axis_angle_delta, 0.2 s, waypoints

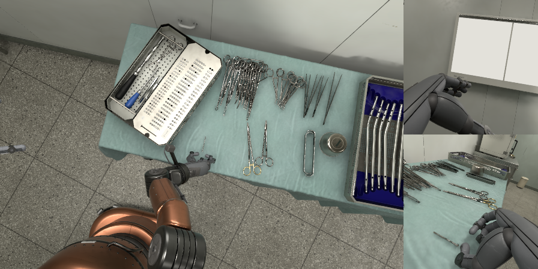R 552 -242 26, 56 2 -83, 2 -100 -1, 10, tips 14 24 90, 14 56 92, 6 36 62, -8 34 55. L 499 135 467, 64 -69 -35, -77 -52 -37, 81, tips 13 10 103, 18 -89 104, 3 -89 105, -11 -90 102. Camera 500 -255 1072, 11 3 -99, 22 -98 0

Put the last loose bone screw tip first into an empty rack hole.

right position: 0.3 0.1 -0.2; rotation: -0.72 0.48 0.49 0.1; gripper: 1.0; thumb: 0.0 0.0 0.0; index: 0.0 0.0 0.0; middle: 0.0 0.0 0.0; ring: 0.0 0.0 -0.1
left position: 0.0 0.0 0.0
